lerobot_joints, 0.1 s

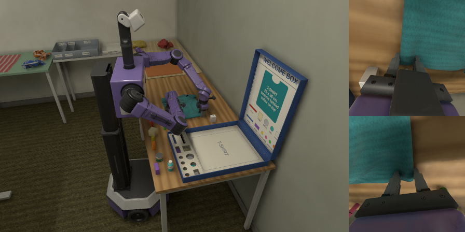R joints 55 7 86 102 25 97 57, 291 112 18, -2 14 -99, 16 -98 -15, 37. L joints 92 22 55 81 72 77 46, 526 152 18, -2 16 -99, -16 97 16, 38. Torso joints 737. Base. Camera 212 -1259 1056, 6 80 -59, 100 -8 0
{"right_j1.pos": 55.1, "right_j2.pos": 7.2, "right_j3.pos": 86.2, "right_j4.pos": 101.8, "right_j5.pos": 25.3, "right_j6.pos": 97.4, "right_j7.pos": 56.8, "right_grip.pos": 40, "left_j1.pos": 91.6, "left_j2.pos": 22.4, "left_j3.pos": 55.3, "left_j4.pos": 80.7, "left_j5.pos": 71.8, "left_j6.pos": 77.0, "left_j7.pos": 45.5, "left_grip.pos": 40, "t1.pos": 736.6, "forward.pos": 0.0, "left.pos": 0.0, "turn_left.pos": 0.0}

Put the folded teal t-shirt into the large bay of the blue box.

{"right_j1.pos": 54.5, "right_j2.pos": 7.5, "right_j3.pos": 86.5, "right_j4.pos": 101.9, "right_j5.pos": 25.2, "right_j6.pos": 96.4, "right_j7.pos": 56.9, "right_grip.pos": 33, "left_j1.pos": 91.7, "left_j2.pos": 21.8, "left_j3.pos": 54.9, "left_j4.pos": 79.9, "left_j5.pos": 71.9, "left_j6.pos": 77.9, "left_j7.pos": 44.8, "left_grip.pos": 33, "t1.pos": 736.3, "forward.pos": 0.1, "left.pos": 0.0, "turn_left.pos": 0.0}
